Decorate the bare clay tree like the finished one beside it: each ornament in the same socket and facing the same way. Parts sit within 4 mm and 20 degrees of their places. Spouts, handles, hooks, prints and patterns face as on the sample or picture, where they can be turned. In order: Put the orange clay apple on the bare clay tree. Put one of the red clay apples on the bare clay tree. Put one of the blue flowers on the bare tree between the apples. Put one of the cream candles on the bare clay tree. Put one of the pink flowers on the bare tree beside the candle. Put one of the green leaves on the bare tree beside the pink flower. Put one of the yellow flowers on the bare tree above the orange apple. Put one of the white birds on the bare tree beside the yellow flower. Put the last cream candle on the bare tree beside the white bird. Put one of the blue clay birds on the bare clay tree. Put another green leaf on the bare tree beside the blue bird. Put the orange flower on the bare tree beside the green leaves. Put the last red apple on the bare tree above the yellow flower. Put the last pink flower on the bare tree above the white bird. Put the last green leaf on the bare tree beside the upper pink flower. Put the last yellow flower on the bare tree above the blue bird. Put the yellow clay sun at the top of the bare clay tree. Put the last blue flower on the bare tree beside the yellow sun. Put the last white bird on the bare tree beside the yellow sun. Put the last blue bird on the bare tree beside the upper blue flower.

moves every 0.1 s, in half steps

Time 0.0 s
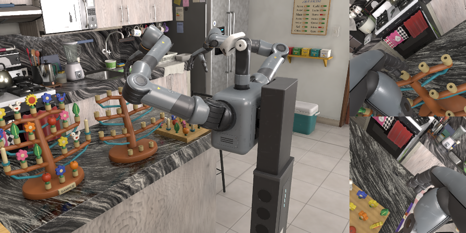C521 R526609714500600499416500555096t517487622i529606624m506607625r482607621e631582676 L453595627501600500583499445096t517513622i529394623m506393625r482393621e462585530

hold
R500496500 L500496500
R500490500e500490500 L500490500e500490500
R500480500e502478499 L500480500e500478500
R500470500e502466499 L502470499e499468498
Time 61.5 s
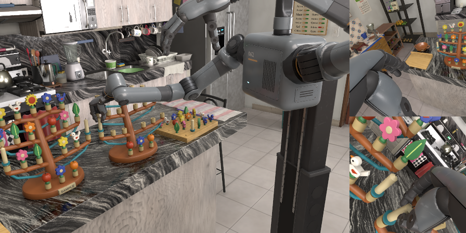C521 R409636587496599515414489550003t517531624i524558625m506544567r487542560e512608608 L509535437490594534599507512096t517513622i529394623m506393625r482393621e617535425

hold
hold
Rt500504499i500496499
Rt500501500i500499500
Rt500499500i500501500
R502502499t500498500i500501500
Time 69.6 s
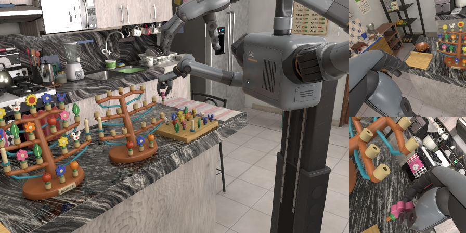C521 R477630669483597514402481509002t516534624i525561625m506544568r487541560e593613645 L509535437490594533599507512096t517513622i529394623m506393625r482393621e617535425

R479460407498526501500
R475464407499526498500
R471466407499528498500
R468468406500528500500
R465470406500528500500
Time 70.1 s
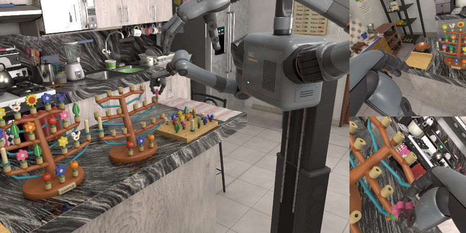C521 R471621643487598517408482533002t516534624i525561625m506544568r487541560e578620641 L509535437490594533599507512096t517513622i529394623m506393625r482393621e617535425

R465472406500528500500
R465476406500528500500
R464478404500528500500
R462482405499528498500
R462484407499526498500
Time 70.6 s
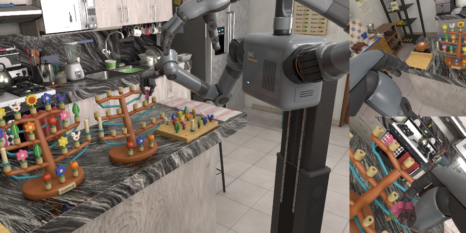C521 R462615620491597520418481554002t516534624i525561625m506544568r487541560e548623632 L509535437490594533599507512096t517513622i529394623m506393625r482393621e617535425

R462486416500524500500e412516394
R464490424500522500500e438530348
R461494419499522498500e449516339
R454498414499522498500e452492363
R443506419500524500500t503506499m500500499r500501499e452476392
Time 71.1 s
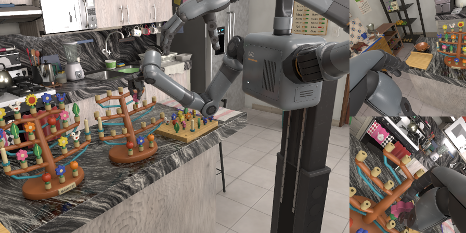C521 R452612597497598521432482572002t516534624i525561625m506544568r487541560e530625597 L508535437490594533599507512096t517513622i529394623m506393625r482393621e617535425

R432520434501524502500
R425538460500522500500
R422554493498520501500
R429566523498520501500
R437570544499518503500
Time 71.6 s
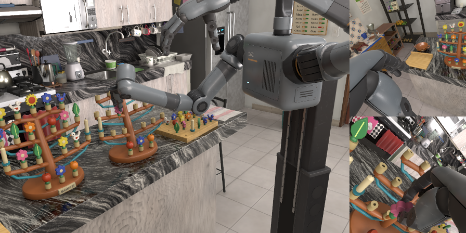C521 R431623586502598522450482585002t517534624i525561625m506544567r487542560e519616585 L508535437490594533599507512096t517513622i529394623m506393625r482393621e617535425

R449566551499516503500
R461556547498510501500
R472544537498506501500
R483536524t500506498
R493524513
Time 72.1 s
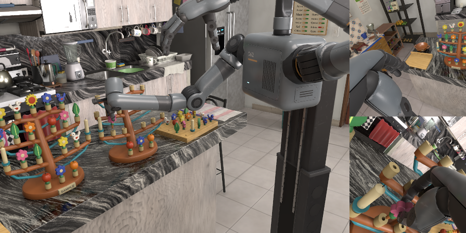C521 R421637596504598521458483589002t517534624i525561625m506544567r487542560e515613586 L508535437490594533599507512096t517513622i529394623m506393625r482393621e617535425

R499510507501500502500
hold
hold
hold
R501502502
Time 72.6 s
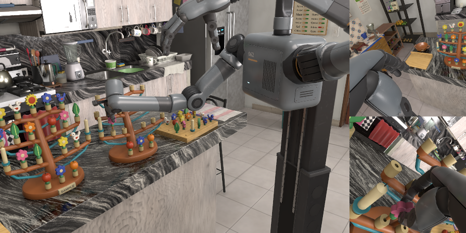C521 R421638597503598521458482589002t516534624i525561625m506544567r487542560e515613587 L509535437490594534599507512096t517513622i529394623m506393625r482393621e617535425

R501504502
R500506500
R500508500
R502510499
R502514499
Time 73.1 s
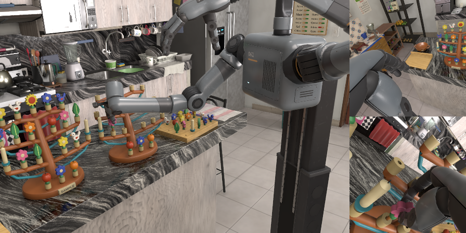C521 R421641597504598521458482589002t516534624i525561625m506544567r487542560e516614587 L508535437490594534599507512096t517513622i529394623m506393625r482393621e617535425

R500516500
R500516500
R500514500
R500512500
hold
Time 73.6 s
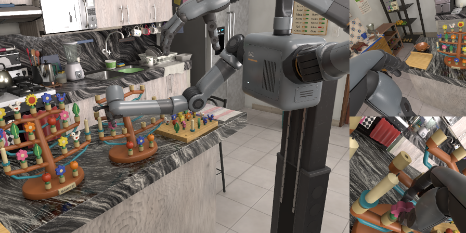C521 R421645597503598521459482589002t516534624i525561625m506544567r487542560e516614587 L508535437490594534599507512096t517513622i529394623m506393625r482393621e617535425

hold
hold
R500502500t501503499i500497499
Rt500501500i500499500
Rt500499500i500501500
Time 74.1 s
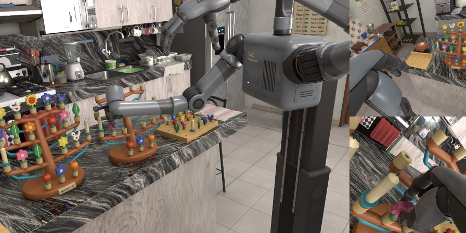C521 R421645597503598521459482589002t516534624i525561625m506544567r487542560e516614587 L509535437490594534599507512096t517513622i529394623m506393625r482393621e617535425

Rt500498500i500502500
Rt500497500i500502500
Rt500497500i500503500
Rt500494500i500505500m500500503r500499503
Ri500503500m500500505r500499505
R502498499t501497500i500501500m500500506r500499505
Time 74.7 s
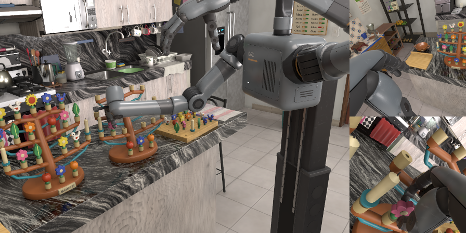C521 R421645597504598521459482589011t516527624i525567625m506544570r487541562e516614587 L508535437490594534599507512096t517513622i529394623m506393625r482393621e617535425

Rm500500505r500499504
hold
hold
R500492500r500500501
R502480499
R504462495
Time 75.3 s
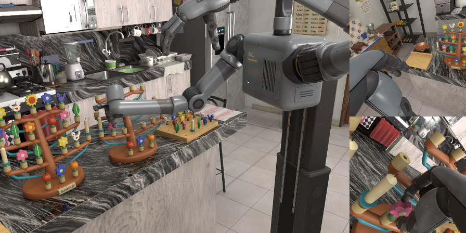C521 R421643596503598521458482589012t517526624i525567625m506544574r487540567e516614587 L508535437490594534599507512096t517513622i529394623m506393625r482393621e617535425

R512448487
R532442484
R559446488
R574458514
R578472548502500499500
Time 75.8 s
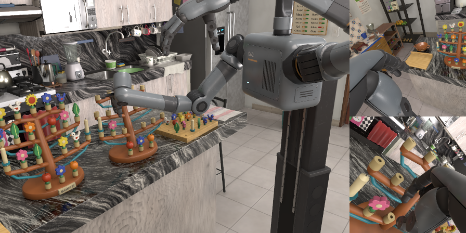C521 R432629595503598521458482589012t517526624i525567625m506544574r487540567e521619588 L508535437490594534599506512096t517513622i529394623m506393625r482393621e617535425

R571484574502498499500
R564490586
R560494591
R557494590502500499500
R554494589502498499500e550522535
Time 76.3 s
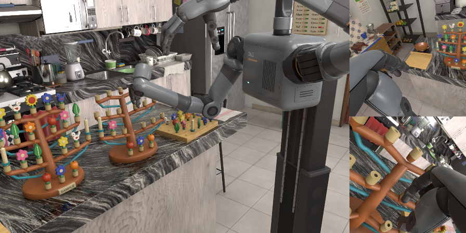C521 R449626617502598522457481588012t517526624i525567625m506544574r487540567e535628600 L508535438490594534599507512096t517513622i529394623m506393625r482393621e617535425

R555494591e550520519
R554496592e548516520
R553498594503498501500
R550498593
R550498593
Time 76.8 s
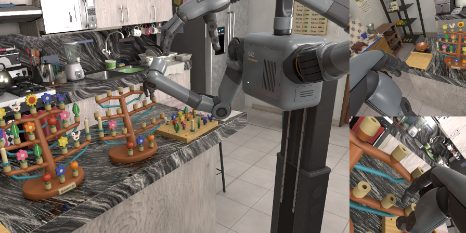C521 R464625642502597523456480587012t517526624i525567625m506544574r487540567e549632608 L509535437490594534599507512096t517513622i529394623m506393625r482393621e617535425

R550498593500498500500
R550500593
R549500592501498502500
R550502593e546498537
R550504593503498501500
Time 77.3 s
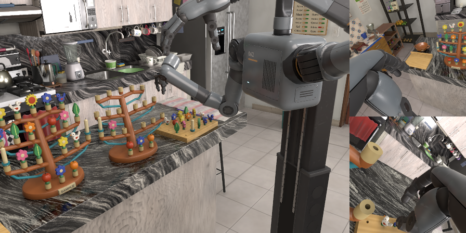C521 R477625668500597523454480587012t517526624i525567625m506544574r487540567e560632617 L509535437490594534599507512096t517513622i529394623m506393625r482393621e617535425

R548504594
R548504594
R547506593500498500500
R547510593
R547512593503498501500
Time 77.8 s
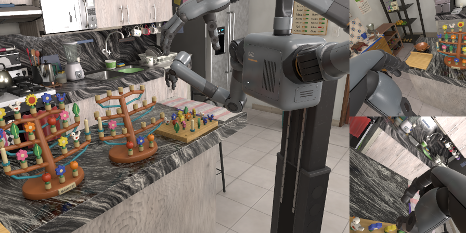C521 R490627693500597523453480586012t517526624i525567625m506544574r487540567e569630625 L508535437490594534599507512096t517513622i529394623m506393625r482393621e617535425

R547514593e535486529
R547518593501498502500e537482533
R547524593501498502500e541478535
R546532589e535480529
R543542584
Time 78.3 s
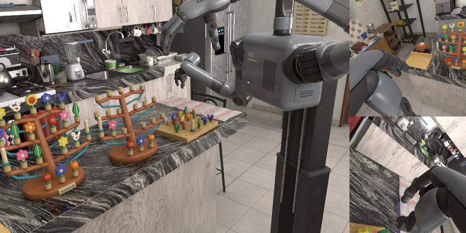C521 R501632716499597524452479585012t517526624i525567625m506544574r487540567e579625634 L509535437490594534599507512096t517513622i529394623m506393625r482393621e617535425

R539554577503498501500
R533572564
R526588550
R515594528
R505594511500498500500
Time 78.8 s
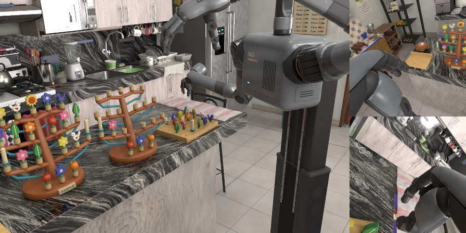C521 R510650734498597525451478584012t517526624i525567625m506544574r487540567e580624635 L509535437490594534599507512096t517513622i529394623m506393625r482393621e617535425

R500582500
R499562498
R496538497
R499518498
hold
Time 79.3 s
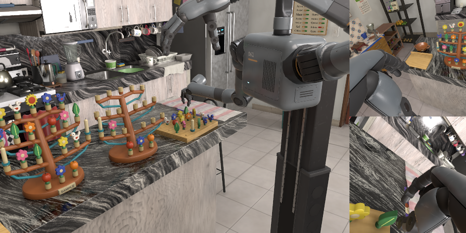C521 R510666735498597525450478584012t517526624i525567625m506544574r487540567e578626632 L508535437490594534599507512096t517513622i529394623m506393625r482393621e617535425

hold
hold
R498506501501500502500
R496516502
R495524503
R496526502
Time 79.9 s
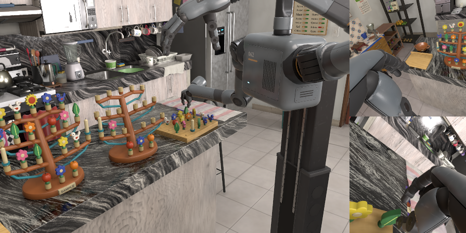C521 R510669735497597525450477584012t517526624i525567625m506544574r487540567e577626632 L509535437490594534599507512096t517513622i529394623m506393625r482393621e617535425

R498528501
R499528498
R499522498
R500516500
R500506500501500502500
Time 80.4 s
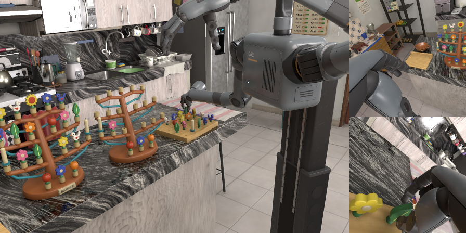C521 R509676735497597525450477584012t517526624i525567625m506544574r487540567e575627631 L509535437490594534599507512096t517513622i529394623m506393625r482393621e617535425

R500502500
hold
hold
Rt500503500i500498500
Rt500505500i500496500
Rt500505500i500496500
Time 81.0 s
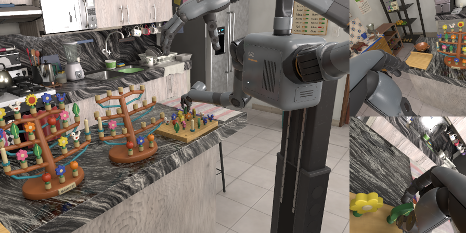C521 R509676735497597525450476584009t517529624i525565625m506544574r487540567e575627631 L509535437490594534599507512096t517513622i529394623m506393625r482393621e617535425

Rt500505500i500495500
Rt500505500i500495500
Rt500505500i500495500
Rt500505500i500495500
Rt500503499i500497499
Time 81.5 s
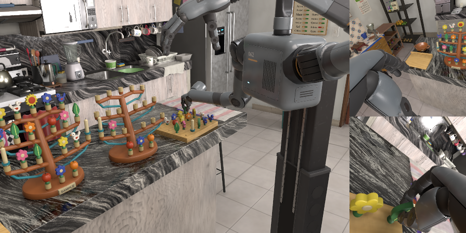C521 R509676735497597525450476584001t517534624i525559626m506544574r487540567e575627631 L509535437490594534599507512096t517513622i529394623m506393625r482393621e617535425

Rt501505498i500495498m500500497r500500497
hold
Rt501508498i499493498m500500497r500500497
Rm500500497r500500497
R500498500m500500497r500500497
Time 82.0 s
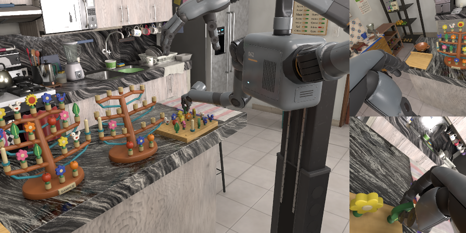C521 R509676735497597525450476584000t516535624i525559625m506544571r487540563e575627631 L509535437490594533599507512096t517513622i529394623m506393625r482393621e617535425

R500488500
R500474500m500500498r500501498
R503456501
R502440499
R496422493
